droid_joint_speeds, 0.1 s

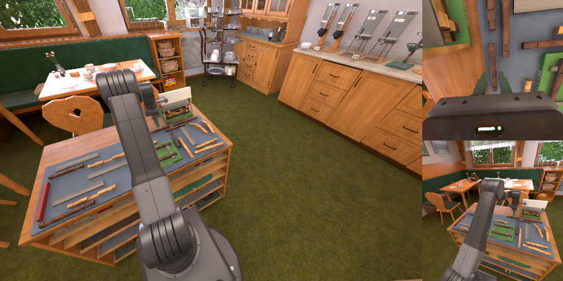R joints 7 58 50 0 72 83, 711 -148 826, -1 0 -100, -100 0 1, 26. Torso joints 357. Base. Camera -98 -44 1402, 61 -38 -70, -53 -85 0

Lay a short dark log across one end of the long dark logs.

[0.00, 0.02, -0.02, 0.00, 0.01, 0.00, 0.76, -0.001, 0.000, 0.000, 0.00]
